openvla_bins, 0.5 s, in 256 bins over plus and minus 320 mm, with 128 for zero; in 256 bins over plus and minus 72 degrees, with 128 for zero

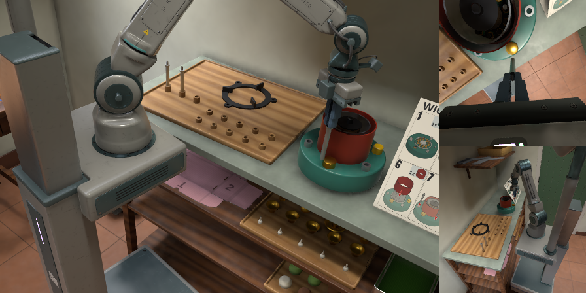R 274 -62 1075, -5 81 59, 40 55 -73, 7. Base. Camera 786, 4 -81 -59

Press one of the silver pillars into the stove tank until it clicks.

169 130 130 128 128 128 0 128 128 128
